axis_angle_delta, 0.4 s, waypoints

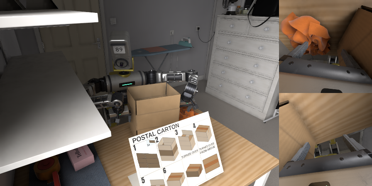R 357 -126 851, -34 8 -94, -9 -99 -5, 110. L 386 285 851, -35 -3 -94, -5 -100 5, 110. Base. Camera 1261 -309 1495, -85 30 -44, 34 94 -2

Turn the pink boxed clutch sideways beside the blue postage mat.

right position: -0.1 -0.6 0.1; rotation: -0.68 0.24 0.69 0.1
left position: 0.0 0.5 0.1; rotation: 0.23 -0.04 -0.97 0.2; gripper: 11.0
base: 0.0 0.0 0.0
